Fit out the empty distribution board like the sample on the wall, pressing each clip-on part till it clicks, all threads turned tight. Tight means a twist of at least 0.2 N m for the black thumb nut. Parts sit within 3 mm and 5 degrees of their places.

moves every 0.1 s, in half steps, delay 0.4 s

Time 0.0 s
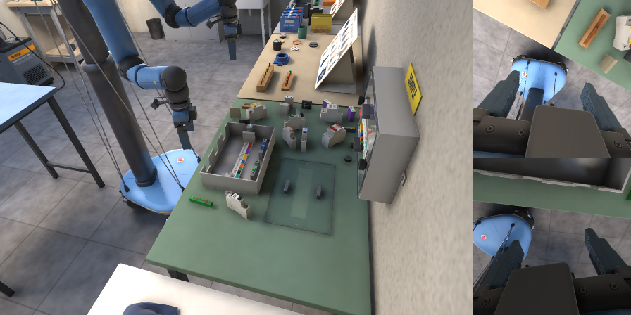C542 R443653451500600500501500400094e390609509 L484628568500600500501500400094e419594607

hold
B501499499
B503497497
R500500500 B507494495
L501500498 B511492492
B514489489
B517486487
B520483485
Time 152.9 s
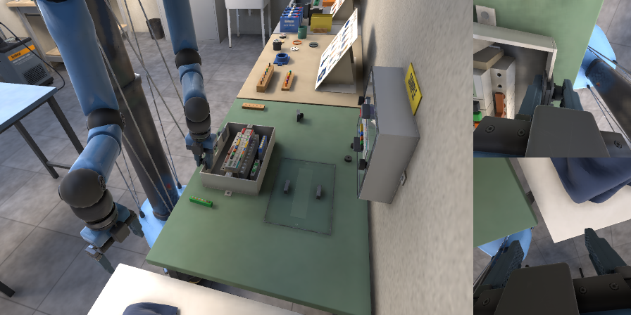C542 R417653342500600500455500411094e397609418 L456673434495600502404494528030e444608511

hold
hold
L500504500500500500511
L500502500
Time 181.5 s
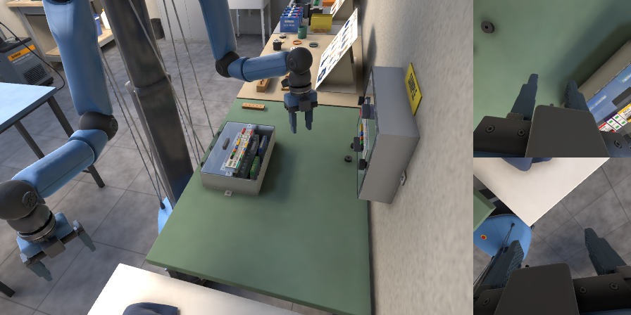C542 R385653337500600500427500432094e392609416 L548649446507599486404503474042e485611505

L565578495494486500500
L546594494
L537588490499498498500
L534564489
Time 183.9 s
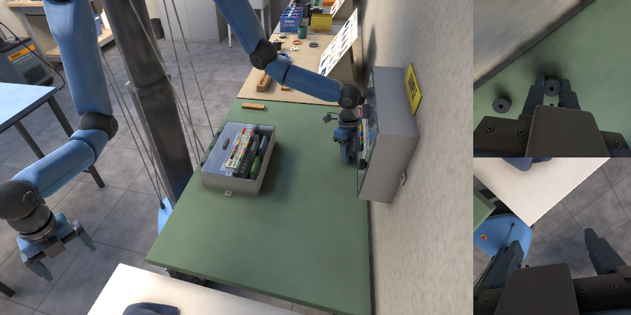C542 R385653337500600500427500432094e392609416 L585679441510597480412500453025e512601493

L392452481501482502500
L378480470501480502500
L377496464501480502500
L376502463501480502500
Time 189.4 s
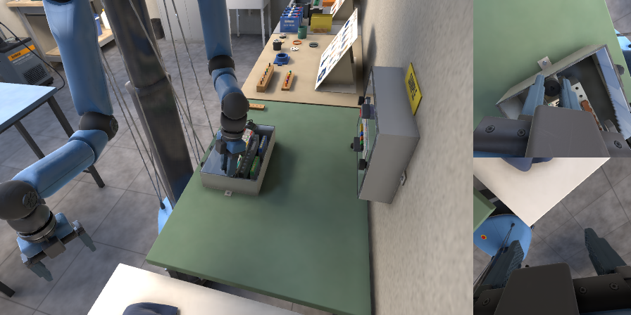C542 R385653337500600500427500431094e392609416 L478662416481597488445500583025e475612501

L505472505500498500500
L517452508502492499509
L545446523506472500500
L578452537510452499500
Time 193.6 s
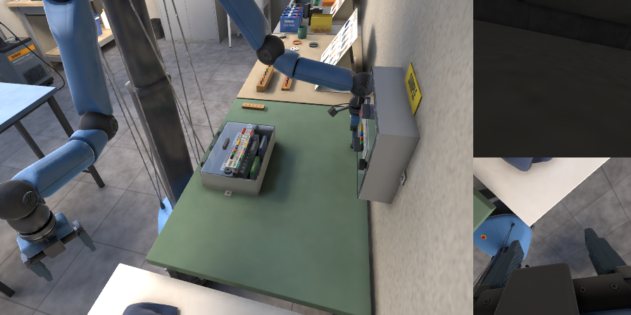C542 R385653338500600500427500432094e392609416 L595677458507600497471500404042e523594492

L498500501
hold
hold
hold
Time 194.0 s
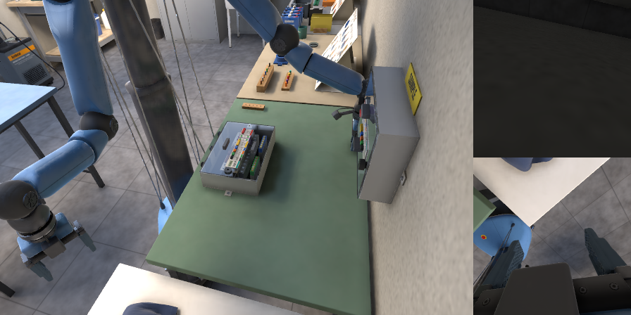C542 R385653337500600500427500431094e392609416 L595682459500600500471500404042e530587489

hold
L500494500
L500472500
L496448501500498500500
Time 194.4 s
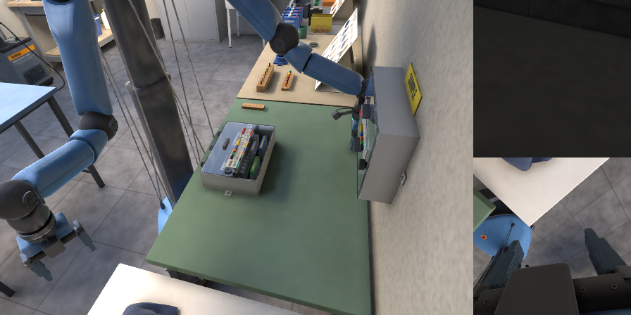C542 R385653338500600500427500432094e392609416 L595682459500600500471500404025e530587489

L486426504500492500500
L474414505501486502500
L451422511501470502500
L422442519501448502500
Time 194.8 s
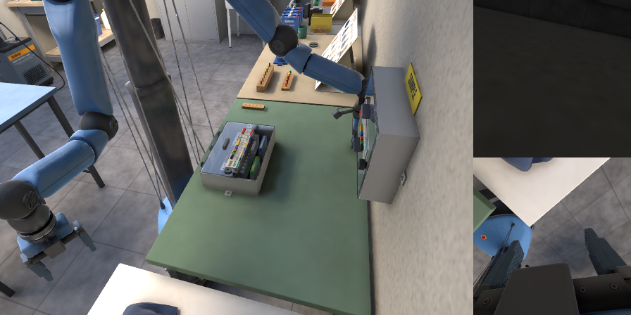C542 R385653337500600500427500432094e392609416 L595678459500600500471500404025e526591491

L398464523501434502500
L387484526501426502500
L381496527502422501500
L379502528501420502500
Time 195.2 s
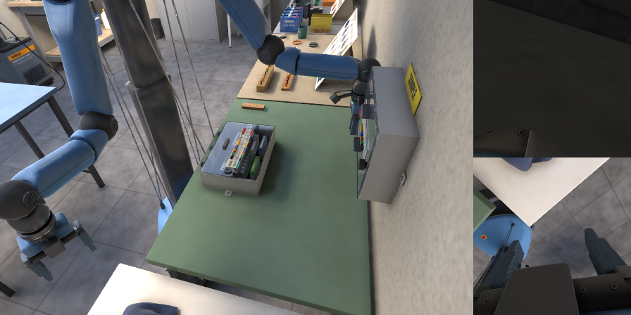C542 R385653337500600500427500432094e392609416 L587661460500600500488500401025e513601496

L381502526500422500500
L381502527501422502500
L381502527501422502500
L381500527501422502500
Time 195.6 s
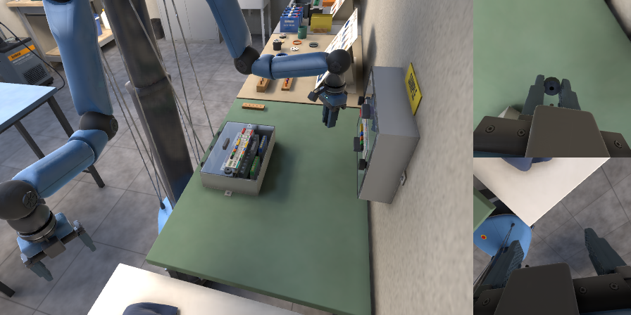C542 R385653338500600500427500432094e392609416 L563657466500600500543500410025e491611506

L381500527500422500500
L381500527500422500500
L383500527501422502500
L389500525501424502500
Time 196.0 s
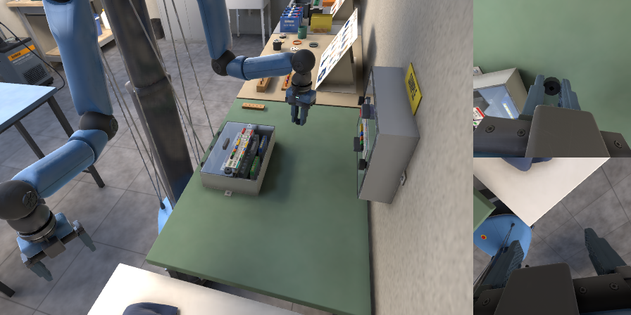C542 R385653337500600500427500432094e392609416 L537658472500600500586500449025e469613518

L404502521500436500500
L430502517498452501500
L459500509499472502500
L484500502501488502500
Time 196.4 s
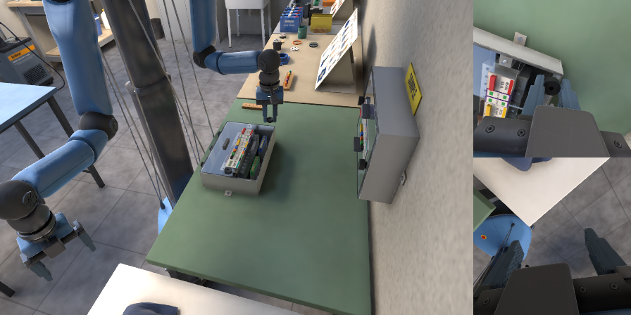C542 R385653337500600500427500432094e392609416 L511657478500600500600500505025e454609536

hold
hold
hold
R522500519500500500460 L500510500
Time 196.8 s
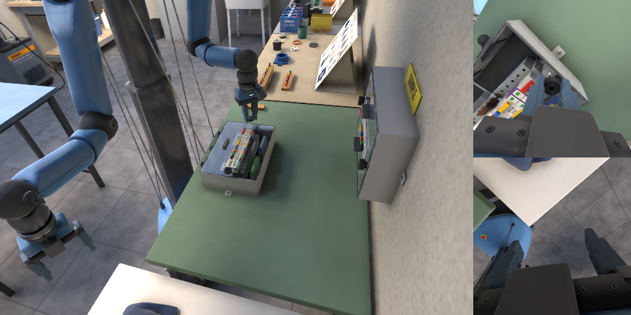C542 R385653338500600500427500432094e392609416 L498657481500600500594500535025e451606545

R546500540500500500460 L499520498
R570500560500500500460 L501520498
R586500574 L502516499498508499500
R594502581500500500460 L500508500498546499500
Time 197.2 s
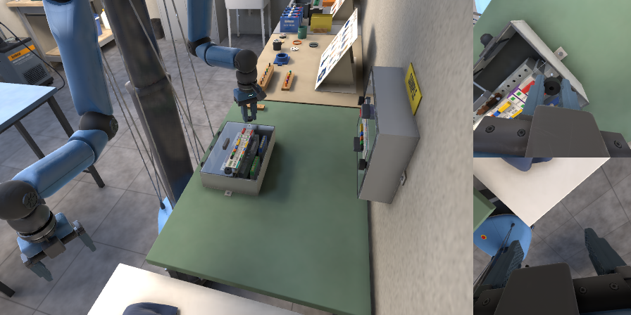C542 R386653338500600500427500432094e392610417 L498658481500600500594500535025e452606545

R596502580500500500469 L498502499500586500500
R596504580 L498500499500604500500
R596504580501500498500 L498502501500608500500
R596502580 L499502502500610500500
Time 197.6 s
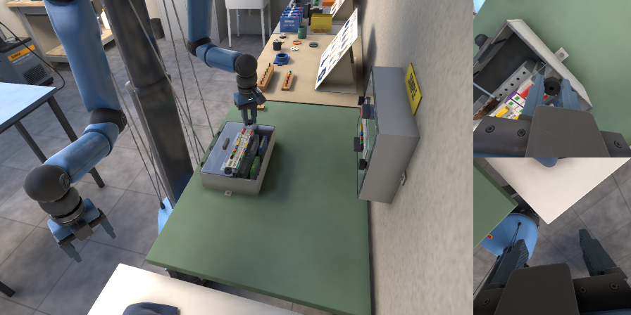C542 R402654352499600500427499432064e395612431 L498662480500600500596500528025e452605546

R596502582 L499502504500610500500
R596502582 L501502504500608500500
R598502582 L503502503500608500500
R598502580 L504502501500610500500
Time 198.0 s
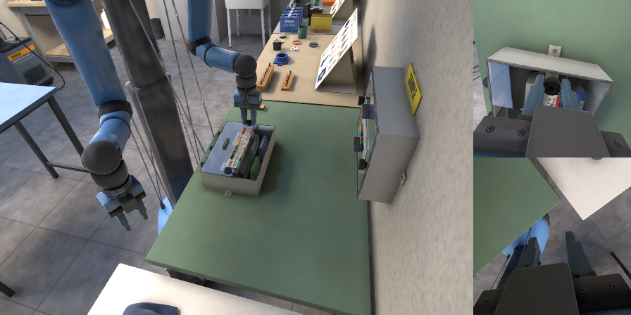C542 R423654369499600499427499432041e394613443 L498662480500600500588499453025e452605546

R598502580 L504502499500608500500
R598502580 L503500497502608499500
R598502580 L503500497501608498500
R598502580 L501500498499610498500
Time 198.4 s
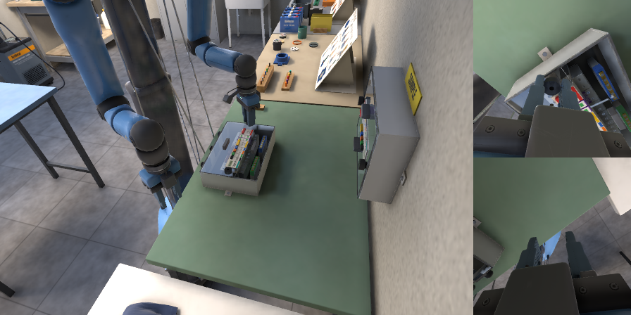C542 R444655387499600499427499431041e391613445 L498662481500600499525499403025e451605546

R592502575 L500502500499610498500
R571502558 L500502500499608498500
R550502541 L500502500500608500500
R526500520 L502502499500608500500
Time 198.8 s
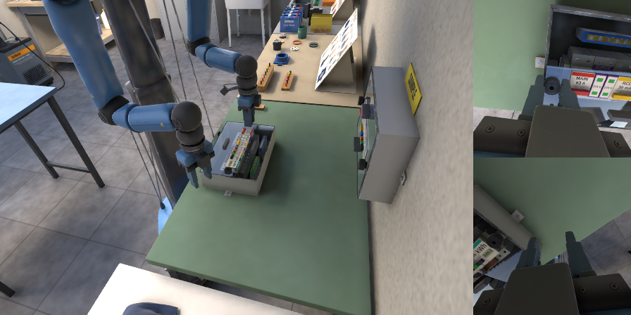C542 R464655405499600499427499431041e397613441 L498662481500600500446500416025e451605546

L502502499499610498500
R502500499 L502502499499610498500
L502502499500608500500
L502502499500608500500
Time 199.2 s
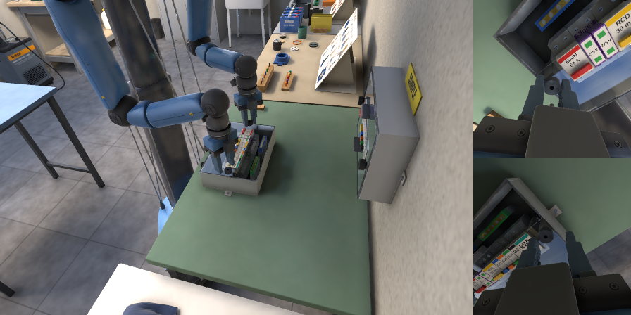C542 R478656416500600500427499431041e403612439 L498662481500600500402500482025e451605546

L502502499500608500500
L502502499500610500500
L502502499500610500500
L502502499500608500500
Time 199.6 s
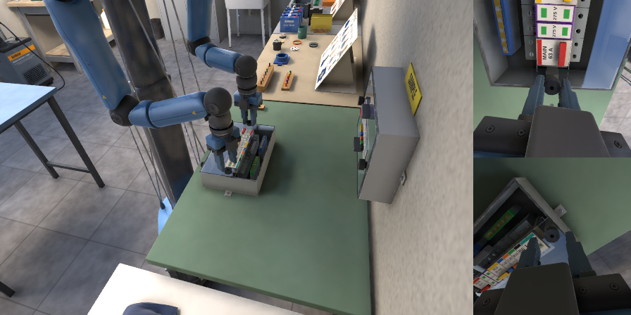C542 R478656416500600500427500432041e403612439 L498662481500600500420500560025e451605546

L502502499498608501500
L501502498498610501500
L501500498500602500504
L501494498500562500500
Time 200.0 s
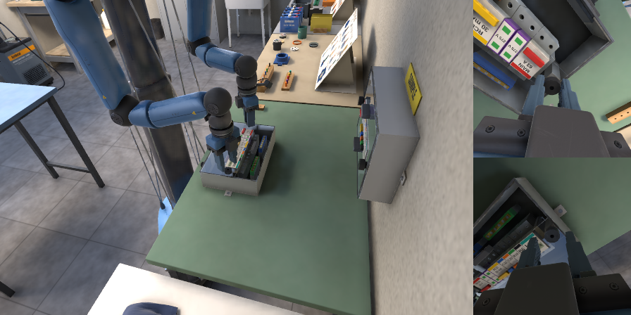C542 R478656416500600500427500431041e403612439 L498662481500600500490500599025e451605545

L501488498498522501500
hold
hold
hold
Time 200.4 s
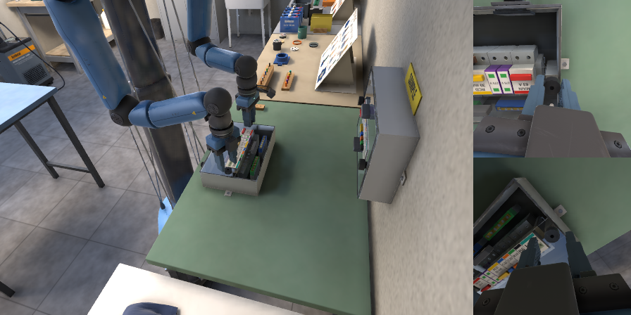C542 R478656416500600500427500431041e403613439 L498662481500600500561500579025e452606545

hold
hold
R498502501500474500500 L502494499499498498510
R496506501500450500500 L502500499499488498506
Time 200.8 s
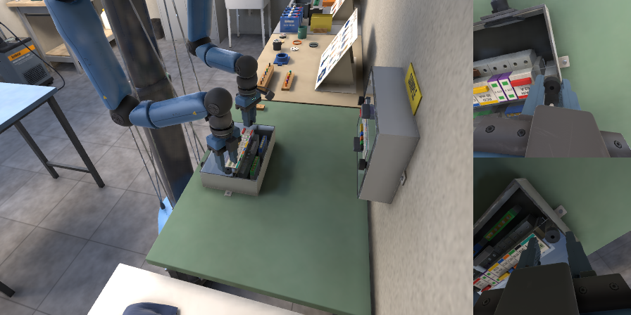C542 R478656416500600500427500431041e403613439 L498662481499600500564500577025e451606545

R496512501500442500500 L502500499499452498500
R500514500500440500500 L502500499500414500500
R502516499500440500500 L500502500500398500500
R502514499500442500491 L500502500500394500500
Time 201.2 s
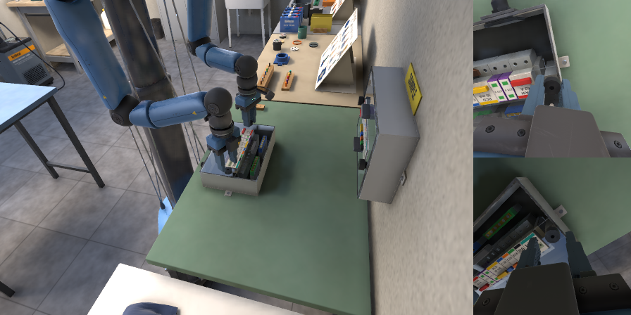C542 R478656416500600500437500422041e403612439 L498662481500600500563500578025e451605546

R498512501500442500500 L498500501500392500500
R498510501500440500500 L498500501500390500500
R500510500500440500500 L498500501500390500500
R500508500500442500500 L500500500500392500500
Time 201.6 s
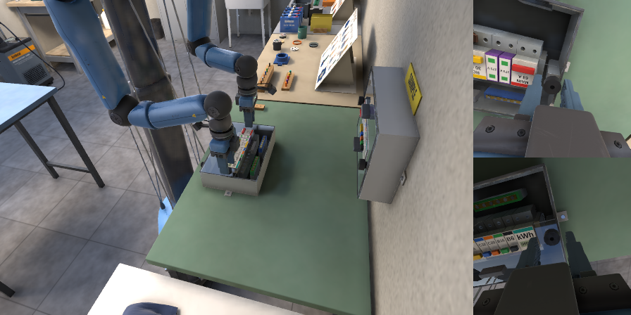C542 R478659416500600500477500403041e403613440 L498663480500600500505500600031e451605546

R500504500500442500500 L500498500500392500500
R500504500500440500500 L500498500501392502500
R500504500500440500500 L500500500501392502500
R500502500500440500500 L500500500500390500500
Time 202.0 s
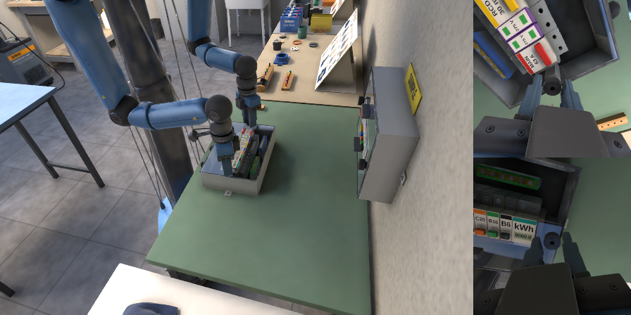C542 R478661416500600500522500402032e402613440 L498663480500600500430501571031e451605546

R500500500500442500500 L500500500500392500500
R500500500500442500500 L500500500500392500500
R500500500500440500500 L500500500500390500500
R500500500500440500500 L500498500500392500500
